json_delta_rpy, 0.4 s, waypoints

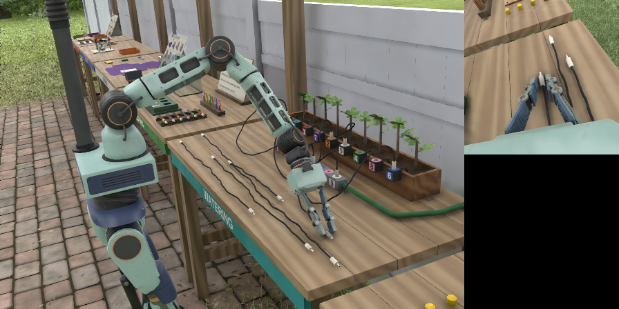R 485 -442 884, -3 -70 -71, -100 4 0, 21. Base. Camera -161 -1485 1595, 32 87 -36, 92 -38 -9

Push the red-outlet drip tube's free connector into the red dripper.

{"arm": {"position": {"x": 0.3, "y": -0.2, "z": -0.4}, "rotation": {"roll": -0.1, "pitch": -0.1, "yaw": 0.1}, "grip": 0.00}, "base": {"forward": -0.6, "left": -0.2, "turn_left": 0.0}}
